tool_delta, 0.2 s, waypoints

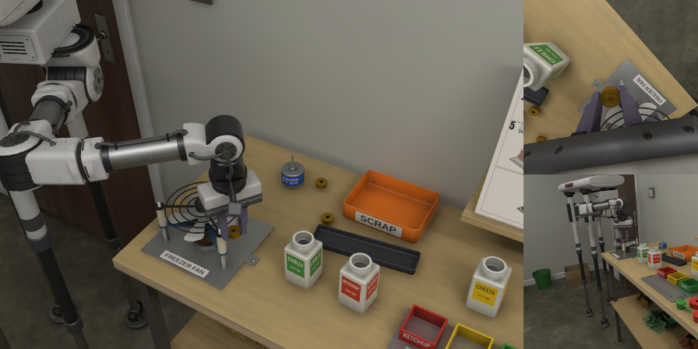R -95 862 858, -1 100 0, -92 -1 -39, 27. Base. Camera 998, -3 64 76, 100 5 0

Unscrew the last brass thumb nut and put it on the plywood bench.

R521489525500501557473 B500500500
